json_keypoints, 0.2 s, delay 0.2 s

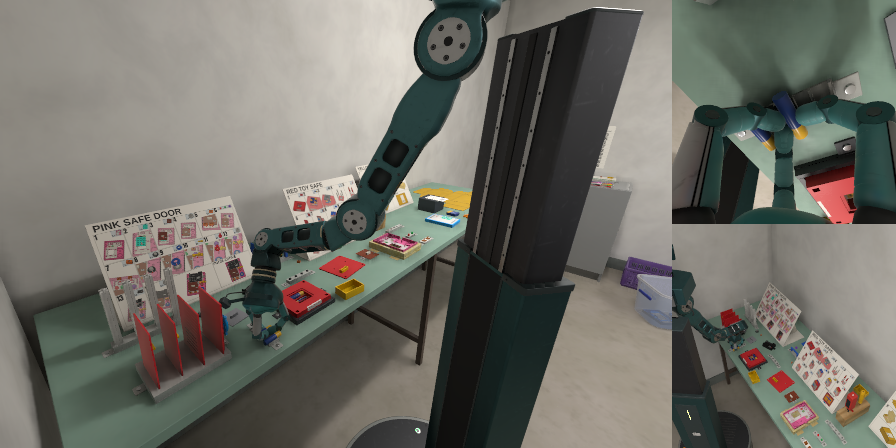R 427 -135 6, 0 0 -100, -33 -95 0, 9, tips 0 -8 137, 18 11 137, -8 5 137. Base. Camera 362 534 559, -16 -92 -35, -99 17 1
{"arm": {"points": [426.9, -135.9, 125.7, 431.5, -121.7, 5.8, 422.0, -149.2, 5.7], "thumb": [0.0, -7.8, 136.5], "index": [18.4, 10.6, 136.9], "middle": [-8.1, 4.7, 136.6]}, "base": [0.0, 0.0, 0.000]}

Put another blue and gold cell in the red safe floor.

{"arm": {"points": [426.2, -140.8, 157.7, 429.4, -130.6, 37.8, 424.2, -150.3, 37.7], "thumb": [0.0, -2.6, 132.5], "index": [9.8, 5.6, 132.2], "middle": [-2.1, 1.2, 131.8]}, "base": [0.2, 0.0, 0.000]}
